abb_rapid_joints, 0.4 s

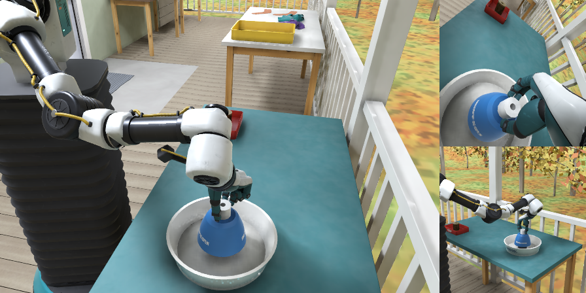R joints 38 43 57 70 -94 -76, 487 -493 137, 0 0 -100, 51 86 0, 42, tips 15 18 125, 24 75 125, 7 75 125, -10 40 66, -22 39 59. Torso joints 413. Base. Camera 410 -1043 642, 10 84 -53, 99 -10 2
MoveAbsJ [38.3,43.2,57.2,69.9,-94.3,-76.1], vmax, fine, tool0;
g_MoveTo 42.4;
Set_thumb [15.0,17.9,124.6];
Set_index [23.9,75.1,125.4];
Set_middle [6.6,75.5,125.3];
Set_ring [-10.0,40.1,66.0];
Set_little [-21.6,39.3,59.4];
Set_torso [413.1];
Set_base [0.0,0.0,0.0];

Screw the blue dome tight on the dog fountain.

MoveAbsJ [38.5,43.1,56.9,69.6,-94.3,-76.0], vmax, fine, tool0;
g_MoveTo 31.0;
Set_thumb [15.0,23.9,124.6];
Set_index [23.9,70.1,125.5];
Set_middle [6.6,70.5,125.3];
Set_ring [-10.1,40.1,66.1];
Set_little [-21.3,39.3,58.9];
